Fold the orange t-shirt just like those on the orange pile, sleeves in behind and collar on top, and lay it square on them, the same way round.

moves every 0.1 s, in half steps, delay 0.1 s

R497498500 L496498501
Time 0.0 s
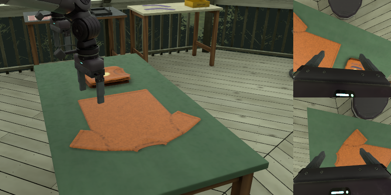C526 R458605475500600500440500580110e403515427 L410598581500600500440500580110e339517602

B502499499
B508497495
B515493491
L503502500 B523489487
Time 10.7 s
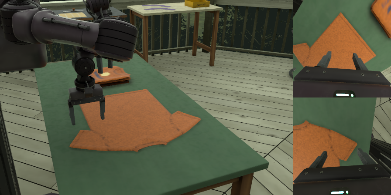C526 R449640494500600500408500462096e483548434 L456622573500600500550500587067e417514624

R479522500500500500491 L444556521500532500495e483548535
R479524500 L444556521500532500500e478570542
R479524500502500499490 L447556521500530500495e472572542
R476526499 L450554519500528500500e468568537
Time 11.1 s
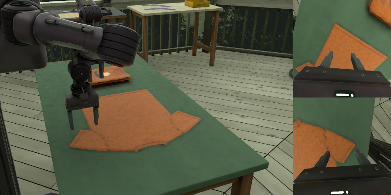C526 R445645494500600500408500462078e484552436 L444635578499600500570501571056e412525631

R476526499500500500491 L453552516500528500497e466570531
R479524500 L458550515502526499500e461568528
R480524498500500500493 L460546515502524499497e461560522
R480522498 L463540513500520500500e462548517
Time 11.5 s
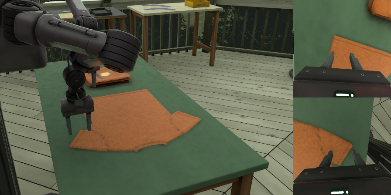C526 R440651494500600500408500462059e484558440 L434647582500600500584500555048e404540639

R483518499500500500495 L469534510500518500500e465540514
R485516497 L475530508500514500500e477528507
R486514499 L480524507500512500497
R492510499 L485514504500508500500
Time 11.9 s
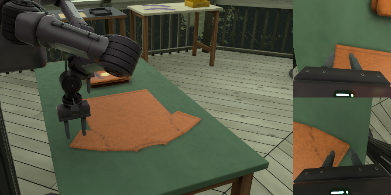C526 R437656493500600500408500462047e484562442 L427655585499600500591501542045e397549642

R494504500 L491508502499504498500e484510503
Le490508501
R497500500500500500497 L497500500
R499500498
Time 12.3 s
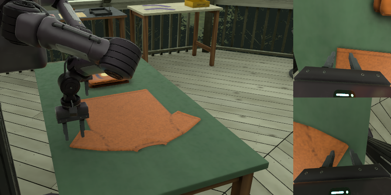C526 R436657494500600500408500462047e484563443 L425657586500600499592500538042e394551642

hold
hold
hold
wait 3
R500500497 L497498497
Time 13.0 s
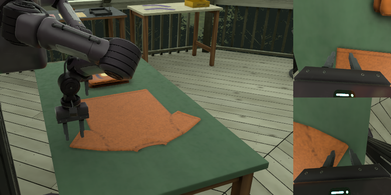C526 R436657494500600500408500462044e484563443 L425657585500600499592500539042e394551642

hold
hold
hold
R499502498 L499502498
R499506498 L499506498
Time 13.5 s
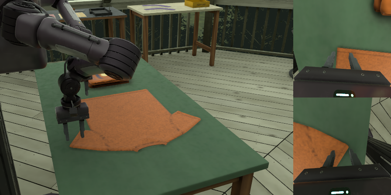C526 R436658493500600500408500462044e484563442 L425657585500600499592500539042e394551642

R499510498 L500510500
R499514498 L500514500
R500518500 L502518499
R500518500 L502518499
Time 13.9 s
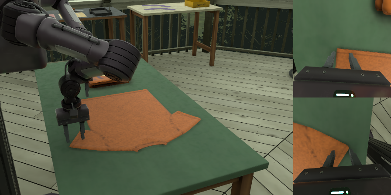C526 R436660493500600500408500462044e484564442 L425660585500600499592500539042e395552642

R500518500 L500516500
R499516498 L500514500
R497512500 L500512500
R497506500 L499508498
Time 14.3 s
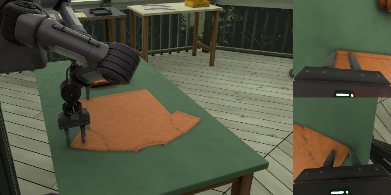C526 R436664493500600500408499462044e483566441 L426664585500600499592500539042e396554642

R499504498
hold
hold
R500504500500500500496 L502502499501500502495
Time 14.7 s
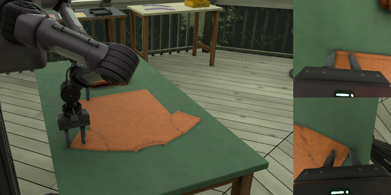C526 R436664493500600500408500462044e483567441 L426664585500600499592500539042e396554641

R501504502500500500490 L502502499501500502490
R503504500500500500490 L503502500500500500490
R504504502
R504504502 L501502502
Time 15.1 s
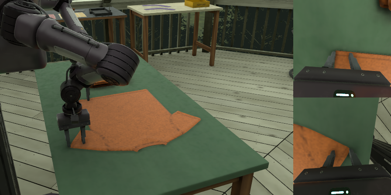C526 R436664493500600500408500461044e483567441 L426664585500600500592500539035e397554641

R503504500500500500493 L501502502498500501495
R503504500 L501502502
R503504500500500500497 L501502502500500500497
R506504500
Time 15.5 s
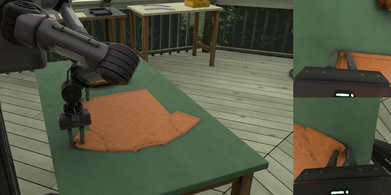C526 R437664494500600500408500461029e483566441 L427664586500600500592500538027e397554641

R506504500500500500497 L501502502500500500497
R504504502 L504502502
R504502502
hold
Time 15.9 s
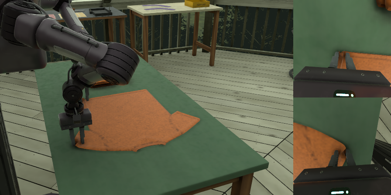C526 R438664494500600500408500461023e483566441 L427664586500600500592500538021e397554641

hold
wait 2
R503504500500502500496 L501502502500500500496
R503504500500502500490 L503502500500500500490
R504502502500500500490 L503502500500500500490
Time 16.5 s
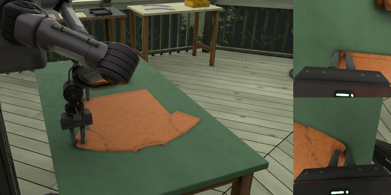C526 R438664494500600500408500462023e483566441 L428664586500600500592500538021e397554641

L503502500
R504504502 L501502502
R502502499500500500495 L501502502500500500497
R503502500
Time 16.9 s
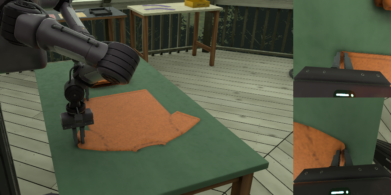C526 R439664495499600500408499462013e483566441 L429664586500600500592500538011e397554641

R502502499500500500497 L500502500500500500497
R503502500 L501502502
L501500502
R503502500 L501500502
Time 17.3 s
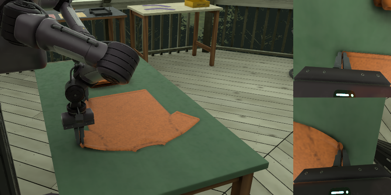C526 R440664495499600500408500462004e483565440 L429664587500600500592500538004e397554641

R503502500 L501502502
L501502502500500500490
L500500500
R500502500
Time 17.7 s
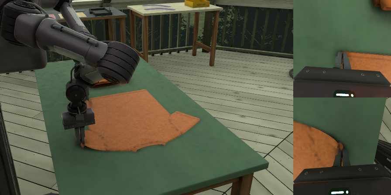C526 R440664495499600500408500462004e483565440 L429664587500600500592500538003e397554641

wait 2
R500490500 L499498498
R502480499e502484506 L500496500
R503472500 L500492500
R503466503 L499490498
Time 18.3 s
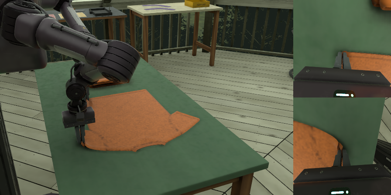C526 R441662495500600500408500462004e483564441 L430664587500600500592500538003e397554641

R505464503 L499490498
R510462502 L500488500
R514460504 L503488500500500503500
R516460507498500501500 L504488502498500504500
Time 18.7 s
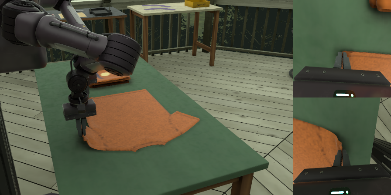C526 R443653496499600500408500462004e484557440 L430661587500600500592500538003e397552641

R523462509497500505500 L505488503498500507500
R527460511496500508500 L507490502498500510500
R533462514496500508500 L507490502496500511500
R536464514496500508500e505454503 L508488504495500510500
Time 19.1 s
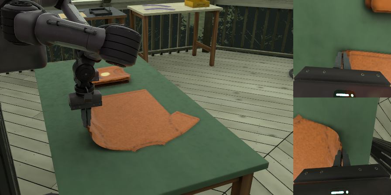C526 R448646498496600499408496462004e485553439 L431659588495600498592505538003e399551641

R540466516496500508500e506448510 L508488504496500511500
R545468519496500508500e503456510 L510490505495500512500
R548474520498500510500e502460514 L511492504495500512500
R551480520498500510500e503464519 L511492504496500511500
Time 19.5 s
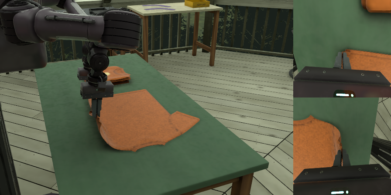C526 R457638502490599496408489462004e486543440 L434657589487599494591514538003e401550640

R555484522496500508500 L512492505496500511500
R555488522495500510500e507480530 L512494505495500512500
R555496524495500510500e509474539 L514498504495500512500
R555504524496500508500e509484542 L512500505496500511500
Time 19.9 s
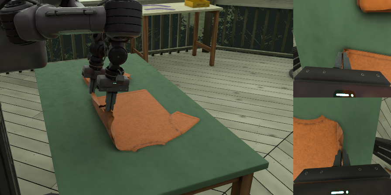C526 R469635507482598493409481463004e487536445 L437656590478597491590524537003e405549638

R555510522496500508500 L512502505496500511500
R551514520496500508500 L511502504495500512500
R550520518496500508500 L511502504495500512500
R547524518496500508500 L511504504496500511500
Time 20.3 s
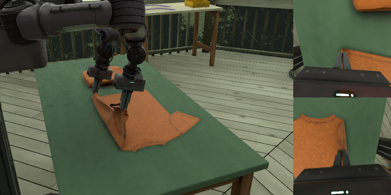C526 R481637512475596490411473463004e488535454 L440656591469594487587533536003e410550635

R540528516498500507500 L508506504496500511500
R536530514498500507500 L505506503495500510500
R534532513498500507500 L507506502496500508500
R527534511497500505500 L507506502498500510500
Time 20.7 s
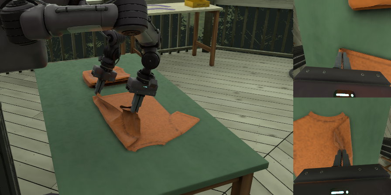C526 R492644517468594487413466464004e490541467 L443658592461591483584542535003e416552632

R523536509497500505500 L504506502496500511500
R519536507498500507500 L503508500496500508500
R514534504497500505500 L501508502497500505500
R511532504 L500506500498500504500
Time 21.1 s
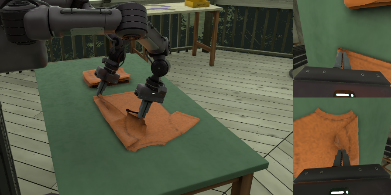C526 R498652519463592485415460465004e489547477 L444660593455587481581549533003e420554628

R507532502500500500500 L499504498
R503530500 L499504498
R502526499 L499506498
R499522498 L499504498
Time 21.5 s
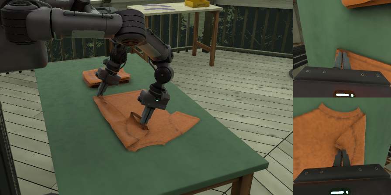C526 R499658520462591485416459465004e488551480 L444661593454587481580550533003e421555627

R497514500 L499502498
hold
R497498497
hold
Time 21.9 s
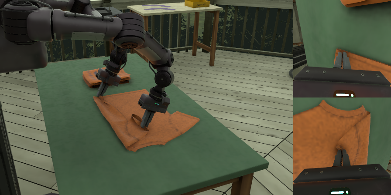C526 R500662520463591485416460465004e488554482 L444662593454587481580550533003e422556627

hold
hold
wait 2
R496496498
R495492497
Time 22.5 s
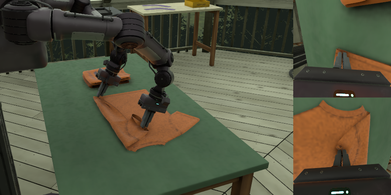C526 R500661520463591485415460465004e488554482 L444662593454587481580550533003e421556627

R492488494
R489484493 L496498498
R486482493
R484484493 L496498498
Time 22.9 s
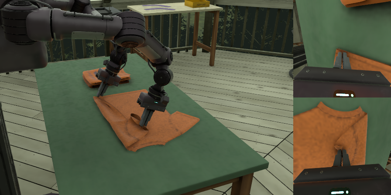C526 R498659519463592485415460465004e488552479 L444662593454587481580550533003e421556627

R484490493 L495498497
R485496492
R484504493 L495500497
R484512493
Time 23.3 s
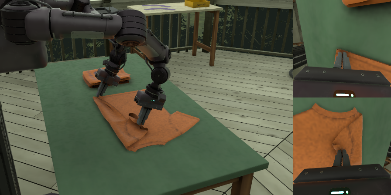C526 R496657518463592485415460465004e489550476 L444662593454587481580550533003e421556628

R485516492 L496498498
R488514495 L496498498
R490510495
R493508495
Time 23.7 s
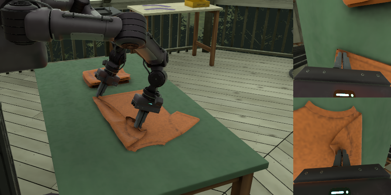C526 R493660517463591485415460465004e489552475 L443662593454587481580550533003e421556628

hold
hold
R497498500
hold
hold
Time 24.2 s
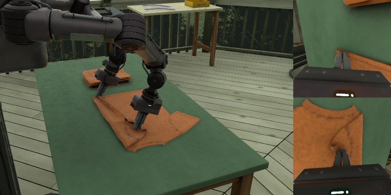C526 R492662517463591485415460465004e489553474 L443662593454587481580550533003e421556628

R496488498
R493474495502500496500
R485460492504500492500
R474448488505500490500
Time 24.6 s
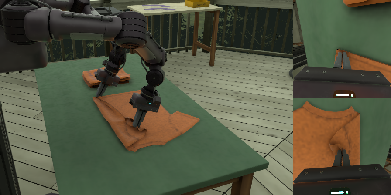C526 R491658516465592485415462465004e489551472 L443662593454587481580550533003e421556628

R463440484505500488500 L496498498
R452438480506500485500e498458436
R442444475507500484500e493462433
R438452474507500484500e490474438
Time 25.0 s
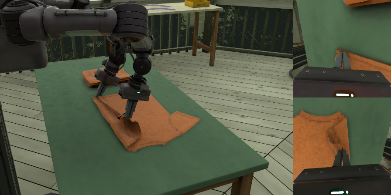C526 R483645513475596490411473463004e490542458 L443662593454587481580550533003e421556628

R440464475505500488500e490484454
R445476478504500489500e491492468
R457486484504500492500e493496480
R473492489
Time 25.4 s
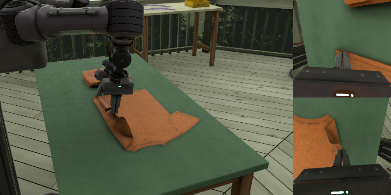C526 R470638508485599494409484462004e487538446 L443662593454587481580550533003e421556628

R489498496
R503502500500500503500
R519506507496500508500
R532510513493500511500
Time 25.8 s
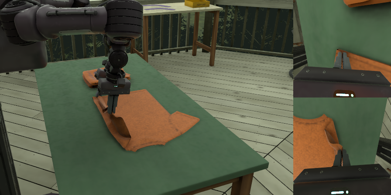C526 R470638507484599494409483462004e487538445 L443662593454587481580550533003e421556628

R542518519495500512500
R549526521494500515500
R552534521493500516500
R552540521494500515500
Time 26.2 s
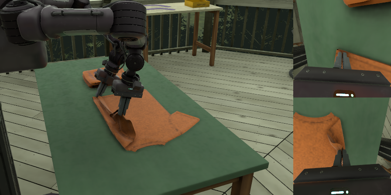C526 R480643512473596489411471464004e489540453 L443662593454587481580550533003e421556628

R547546518495500512500
R543550516496500511500
R536550514496500508500
R526544512498500504500e495530559
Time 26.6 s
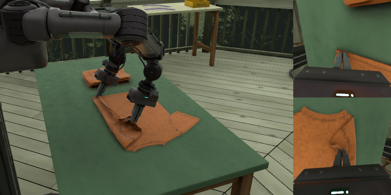C526 R490654516463592485415460465003e490547467 L443662593454587481580550533003e421556628

R516534507e495522541
R508524501e498518525
R502514499
R499506498
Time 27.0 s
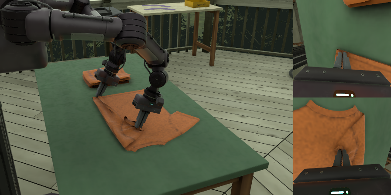C526 R494661517462591485416459465003e489552476 L443662593454587481580550533003e420556628

hold
R499500498
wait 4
R502496499500500500510 L503496500500500500511
R507494502500500500522 L507494502500500500523
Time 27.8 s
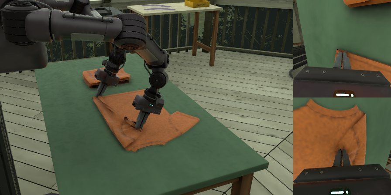C526 R494662518462591485415460465003e489553476 L443662593454587481580550533003e421556628

R511492504 L510492502
R510492502500500500524 L510492502500500500525
R507494502 L508494504
L504496502
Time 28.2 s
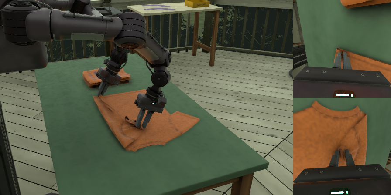C526 R497660518462591485416459465027e489552478 L446660594454587481580550533020e422555627

R504498502 L504498502e512496490
R508498504 L508498504
R514498504502500496500 L515496506502500496500
R521494506504500492503 L521494509504500489500
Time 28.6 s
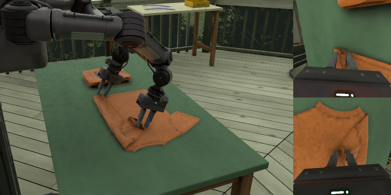C526 R498660519462591485416459465027e488553480 L447660594454587481580550533028e423554626

R526488509505500488500 L526490509507500484500
R526486512506500485504 L527486511509500482504
R527478511506500485500 L527478511507500481500
R529470510506500485504 L527470511507500481500
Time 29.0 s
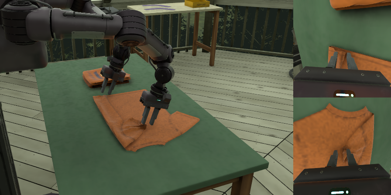C526 R505658522472595488412469464031e489549477 L454658597465592485585538535028e420551629

R518474506505500490500 L519474507505500488500
R510478502503500495500 L514478504503500495505
R511474501502500496500 L515474506503500495500
R515462503502500493503 L522462508504500492500
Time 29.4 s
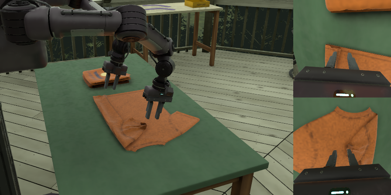C526 R509652523478597491410476463033e489546475 L458653599473596489588530536033e418547631

R518452506504500492500 L525450511504500489500
R521444506505500490503 L527444511504500489504
R525438505505500490500 L534438513505500488500e502460496
R528436505504500489500e496458498 L537434513507500486500e504442492
